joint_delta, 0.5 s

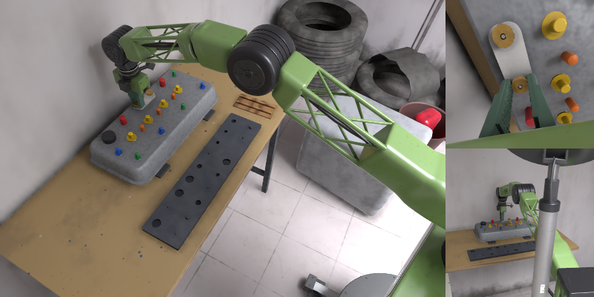R joints -13 64 46 -1 70 90, 1121 242 106, 0 -1 -100, -97 -23 0, 24. Torso joints 623. Camera 301 666 933, 44 -46 -77, -72 -70 0

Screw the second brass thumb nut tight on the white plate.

R501500501503504961489
